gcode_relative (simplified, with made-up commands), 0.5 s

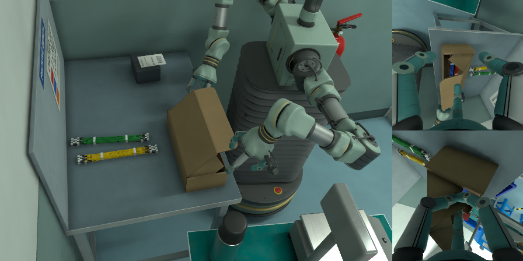R 435 190 116, 34 66 -67, -94 28 -19, 2, tips 0 -8 144, 7 0 145, -11 8 149. L 337 555 238, 31 -10 -94, 66 74 14, 89, tips 0 52 147, 46 -26 146, -45 -26 147. Base. Camera 581 1144 1077, -11 -64 -76, -99 6 9

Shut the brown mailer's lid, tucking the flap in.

T1 G91 G1 X0.0 Y0.0 Z0.0 A0.0 B0.0 C0.0 S0.0
T2 G91 G1 X11.6 Y-23.8 Z14.5 A0.0 B3.4 C4.9 S89.0
